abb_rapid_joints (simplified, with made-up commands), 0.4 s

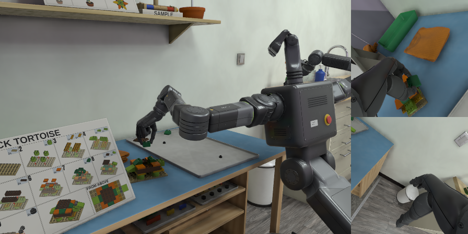R joints 68 124 -26 132 112 -66 24, 320 -387 1003, 0 0 -100, 100 0 0, 96, tips 15 -12 123, 21 106 124, 4 106 125, -13 107 122, -28 104 102. L joints 128 94 -108 117 55 -99 89, 402 543 859, 0 -1 -100, -33 -94 0, 14, tips 15 -27 124, 15 -67 125, 7 -45 62, -10 -43 56, -22 -42 51. Torso joints 151. Base. Camera -657 1149 1254, 79 -57 -23, -58 -81 0
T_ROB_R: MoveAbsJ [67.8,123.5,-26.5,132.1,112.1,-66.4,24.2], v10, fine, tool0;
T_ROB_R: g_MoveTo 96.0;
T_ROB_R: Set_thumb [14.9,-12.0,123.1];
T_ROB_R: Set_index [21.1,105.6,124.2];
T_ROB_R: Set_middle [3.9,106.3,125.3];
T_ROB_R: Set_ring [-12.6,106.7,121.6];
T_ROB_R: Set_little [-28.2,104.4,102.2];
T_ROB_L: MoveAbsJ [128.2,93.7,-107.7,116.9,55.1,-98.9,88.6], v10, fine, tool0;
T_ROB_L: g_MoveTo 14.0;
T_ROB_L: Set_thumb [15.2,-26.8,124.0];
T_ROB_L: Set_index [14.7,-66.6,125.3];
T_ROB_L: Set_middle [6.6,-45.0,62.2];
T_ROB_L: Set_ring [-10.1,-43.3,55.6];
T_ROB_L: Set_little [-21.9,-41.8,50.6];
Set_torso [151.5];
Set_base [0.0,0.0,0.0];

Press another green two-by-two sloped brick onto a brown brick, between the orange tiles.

T_ROB_R: MoveAbsJ [67.8,123.5,-26.5,132.1,112.1,-66.4,24.3], v10, fine, tool0;
T_ROB_L: MoveAbsJ [132.6,99.7,-114.1,115.2,50.6,-100.1,90.9], v150, fine, tool0;
T_ROB_L: g_MoveTo 0.0;
T_ROB_L: Set_thumb [18.3,-59.2,111.0];
T_ROB_L: Set_index [21.1,-33.4,111.2];
T_ROB_L: Set_middle [6.7,-45.1,62.1];
T_ROB_L: Set_ring [-10.3,-43.6,55.4];
T_ROB_L: Set_little [-21.5,-41.8,50.6];
